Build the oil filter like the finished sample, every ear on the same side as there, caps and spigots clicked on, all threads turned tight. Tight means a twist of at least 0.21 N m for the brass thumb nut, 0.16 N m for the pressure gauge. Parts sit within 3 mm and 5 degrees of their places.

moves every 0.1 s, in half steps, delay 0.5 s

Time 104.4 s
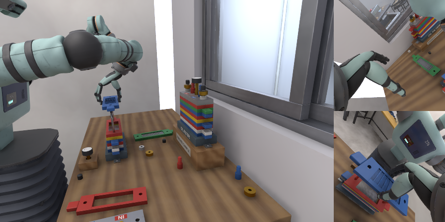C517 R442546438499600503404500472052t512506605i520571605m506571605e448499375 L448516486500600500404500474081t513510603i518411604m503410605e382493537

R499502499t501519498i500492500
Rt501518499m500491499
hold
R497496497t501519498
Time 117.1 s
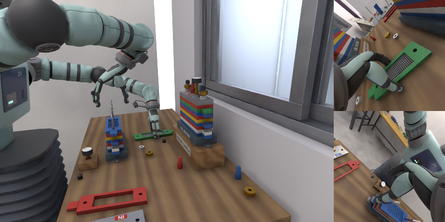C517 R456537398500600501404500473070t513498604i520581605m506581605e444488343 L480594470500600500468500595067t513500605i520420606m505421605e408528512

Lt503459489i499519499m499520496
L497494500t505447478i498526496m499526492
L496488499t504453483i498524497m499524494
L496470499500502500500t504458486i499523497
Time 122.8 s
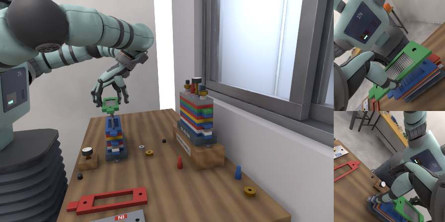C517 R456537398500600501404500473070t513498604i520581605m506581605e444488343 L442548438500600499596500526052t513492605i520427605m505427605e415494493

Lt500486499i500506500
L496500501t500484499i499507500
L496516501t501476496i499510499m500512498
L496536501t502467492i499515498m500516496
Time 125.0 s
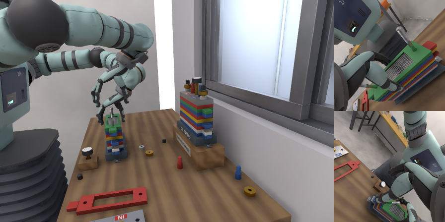C517 R456537398500600501404500472070t513498604i520581605m506581605e444487344 L442566438500600499596500526071t513502604i520419605m505419605e417505493

R497552441499430499500 L473442581500436500500
R500574438497428500500 L473446581499434501500
R500588438497428500500 L474448579499432501500
R499592436500430500500 L474456579501432501500
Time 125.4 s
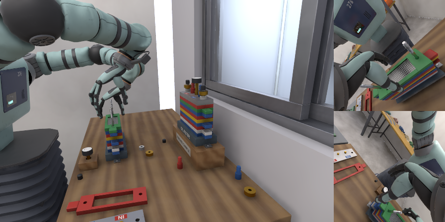C517 R456538390500600501415500447070t513498604i520581605m506581605e441482342 L441556443500600499591500542071t513503605i520419605m505419605e412499506

R497592438500430500500 L474464579501434501500
R499594439499434499500 L473476578500434503500
R499592448501440499500 L472486579499434501500
R499574465501460499500 L474494579500434500500
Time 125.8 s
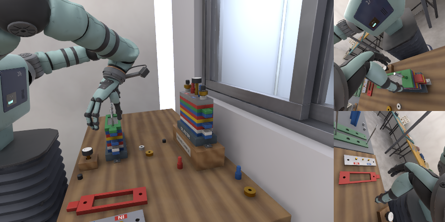C517 R456552377500600500454500411070t513498604i520581605m506581605e440483336 L435543461501600499560500580071t513502604i520419605m505419605e395496529

R497550480501480499500 L474496579501434501500
R497526492 L476498578500436503500
R497506497499498499500 L477498571499440501500
L482498555500452500500
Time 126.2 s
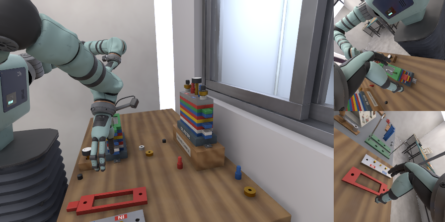C517 R457573364499600499504500400070t513498604i520581605m506581605e439490328 L430537479501600500513500599071t513502604i520419605m505419605e371493543

L486498537501468501500
L493496518501484501500
hold
hold
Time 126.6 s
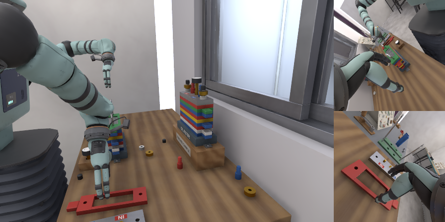C517 R456583360499600500519500402070t513498604i520581605m506581605e439494327 L425537496500600500464501593071t513502604i520419605m505419605e349491548

hold
hold
hold
R499498499 L499498496
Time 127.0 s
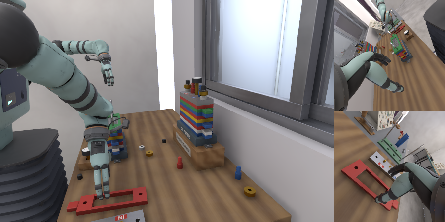C517 R456583360500600500519500402070t513498604i520581605m506581605e439494327 L422537503500600500445500584071t513502604i520419605m505419605e343490548

hold
hold
hold
R499514499
R500528500
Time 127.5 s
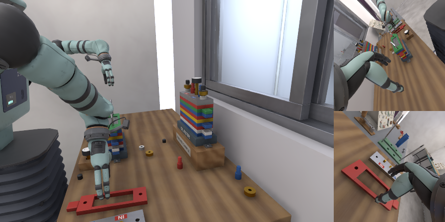C517 R456583360500600500519500402070t513498604i520581605m506581605e439494327 L422537503500600500445500584071t513502604i520419605m505419605e343490548

R500534500
R497532500
R499528499
R499524499
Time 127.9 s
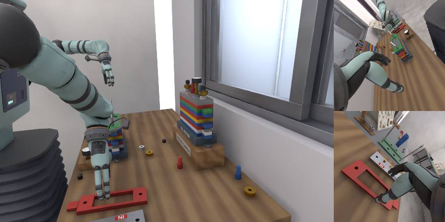C517 R456583360500600500519500402070t513498604i520581605m506581605e440495328 L422537503500600500445500584071t513502604i520419605m505419605e343490548

R496514499
R499502499501502499500
R499496499
hold
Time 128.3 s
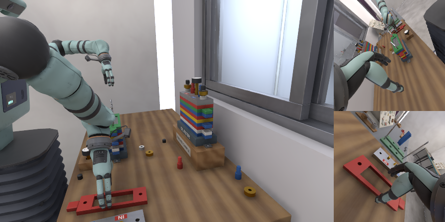C517 R457591360500600500519500402070t513498604i520581605m506581605e442500330 L423537503500600500445500584071t513502604i520419605m505419605e343490548

hold
R499498499
hold
hold
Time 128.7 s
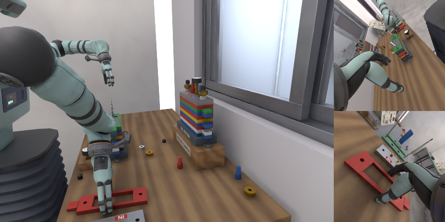C517 R457594360500600500518500402070t513498604i520581605m506581605e442501330 L422537503500600500445500584071t513502604i520419605m505419605e343490548

R499498499t500503500i500498500m500497500
R499500499t500508500i500492500m500492500
Rt500505501i500498500m500498500
Rt501523499i499489500m499489499
Rt500503500i500497500m500496500
Rt500497499i501500500m500499500
Rt501520497i500490500m500489498
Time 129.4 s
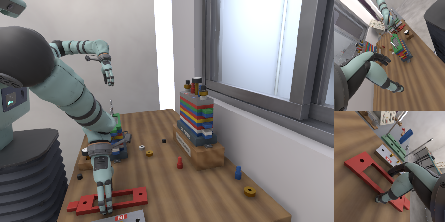C517 R457594360500600500518500402064t513501605i520578605m506578605e442502330 L422537503500600500445500584071t513502604i520419605m505419605e343490548

Rt503543488i499480498m499479495
R499494499t505552479i498473495m499474492
R497488500t504546484i498475496m499476494
R499472501t504542486
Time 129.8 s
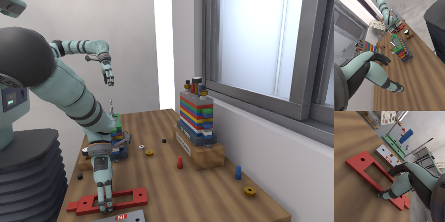C517 R457594360500600500518500402056t513505605i520574606m505574605e442502330 L422537503500600500445500584071t513502604i520419605m505419605e343490548

R497450506500502500500t503535490i499480497m500479495
R493424521500512500500t502528494i499484498m500484497
R490406541500522500500t501520497i499489499m500488498
R486402559499532501500t500513499i499493500m500492499
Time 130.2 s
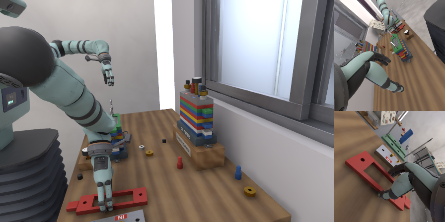C517 R457593360500600500518500402051t513509605i520573606m505573605e442501330 L423537503500600500445500584071t513502604i520419605m505419605e343490548

R484406572500538503500t500510500i500495500m500494500
R484410578501540501500t500508500i500496500m500495500
R483410579500540500500t500507500i500497500m500496500
R483410579500540500500t501515499i499494500m500493499
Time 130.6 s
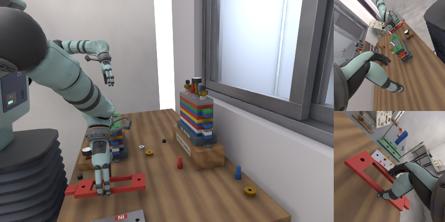C517 R456579365501600500510500400052t513507605i520572605m505572605e441492330 L422537503500600500445500584071t513502604i520419605m505419605e343490548

R483410579500542500500t502527495i499488499m500487497
R482416583501544501500t503540489i499481497m500481495
R480426590501548501500t503539490
R479448598500552500500t502533492i499483498m499483496e516518572
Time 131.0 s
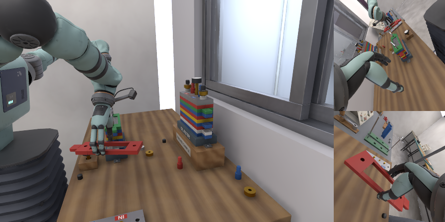C517 R452559382500600500481500402054t512506605i520572605m505572605e442484341 L423537503500600500445500584071t513502604i520419605m505419605e343490548

R477470607500556500500t502527495i499487499m499486497e520538576
R477488613503560500500t501519498i499491500m499490499e517546579
R477498613503560500500t501514499i499493500m500492499e514556579
R474506610503560500500t501511499i499495500m500494499
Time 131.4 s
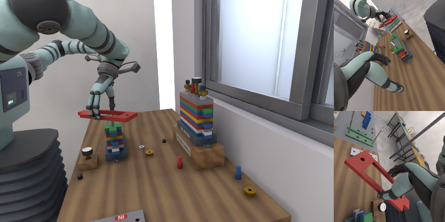C517 R449541400500600500449500414051t513508605i520572605m506572605e443479354 L422537503500600500445500584071t513502604i520419605m505419605e343490548

R476510603503556500500t501508499i499496500m500495499
R483518576501542501500t500511499
R490524544503526500500t501518499i500492500m500491499
R496516518501512499500t501526496i499488499m500488498
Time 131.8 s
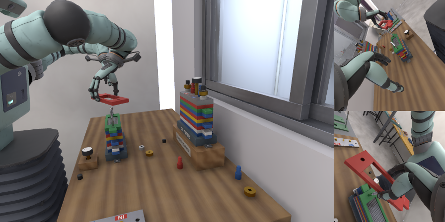C517 R444537425500600500418500443053t513507605i520572605m505572605e446488371 L423537503500600500445500584071t513502604i520419605m505419605e343490548

R497506503501504499500t501526496m500487498
hold
Rt501523497m499488498
Rt501521497i500490499m499489498
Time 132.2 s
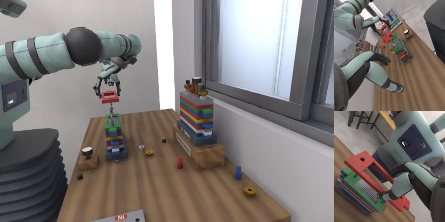C517 R440541443500600500404500471053t513506604i520572605m506572605e447498381 L422537503500600500445500584071t513502604i520419605m505419605e343490548

Rt501519498i500491500m499490499
Rt501517499i500492500m500491499
Rt501516499
hold
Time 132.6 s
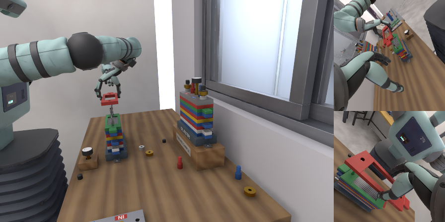C517 R440542443500600500404500473052t513507604i520572605m505572605e447500382 L422537503500600500445500584071t513502604i520419605m505419605e343490548

Rt501522497i499490499m500489498
Rt501528495i499487499m500487497
R497500497501500501500m499486497
R499506496504500501500t501526496i499488499m499487497
R499508496504498501500t502524497m499488498
R499506496t501522497i499490499m500489498
R497504497t501520497m500490498
R497506497t501520498i500491500
